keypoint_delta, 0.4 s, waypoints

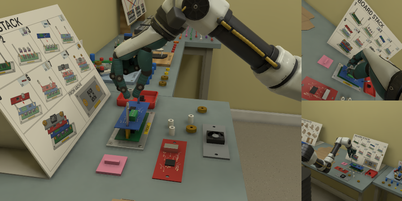R -33 241 603, -2 100 0, -99 -2 15, 3, tips 15 38 124, 24 54 126, 6 58 125, -10 42 56, -22 42 51. Base. Camera 372, 1 40 92, 100 -3 0

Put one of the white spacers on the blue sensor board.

R493510511493500500502500499t501512495i498493497m500494497r500500500l500500500 B500500500
